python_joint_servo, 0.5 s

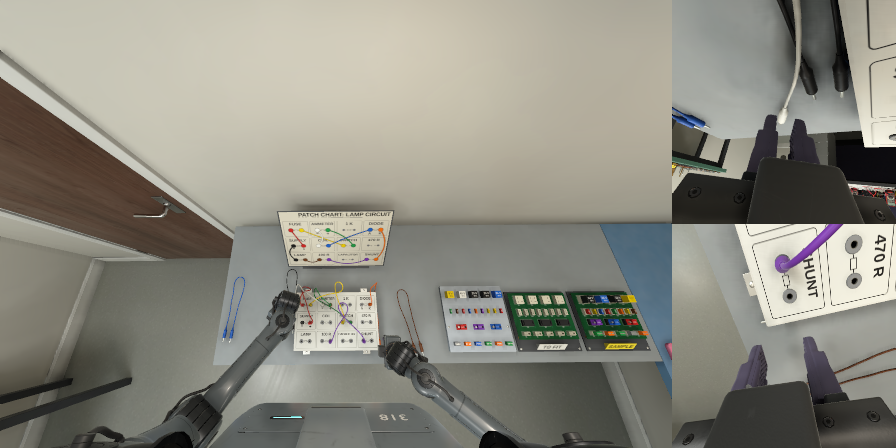R joints -32 35 -42 107 1 -62 -36, 91 -188 81, 0 -2 -100, 100 -4 0, 41. L joints -14 13 -35 79 23 -96 -23, 146 231 49, -47 34 -82, -58 -81 0, 17. Torso joints 729. Base. Head 0 69. Camera 216 0 1016, 36 0 -93, 0 -100 0
right.servo_j([-0.556, 0.602, -0.736, 1.861, 0.018, -1.081, -0.635])
right.gripper.move(0.041)
left.servo_j([-0.244, 0.228, -0.608, 1.385, 0.407, -1.677, -0.410])
left.gripper.move(0.017)
torso.move(0.729)
base.move(0.000, 0.000, 0.000)
head.move(-0.001, 1.200)

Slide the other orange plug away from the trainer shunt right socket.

right.servo_j([-0.592, 0.599, -0.648, 1.864, -0.133, -1.008, -0.610])
left.servo_j([-0.247, 0.229, -0.605, 1.389, 0.407, -1.675, -0.411])
